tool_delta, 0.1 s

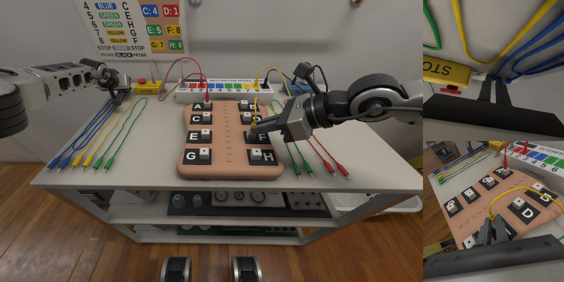R 119 262 303, -66 64 39, 51 0 86, 11. L -379 330 634, -10 67 73, -99 -1 -12, 11. Base. Head 0 46. Camera 345, 0 72 70, 100 0 0

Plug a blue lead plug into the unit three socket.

R500500500500500500490 L500500500500500500489
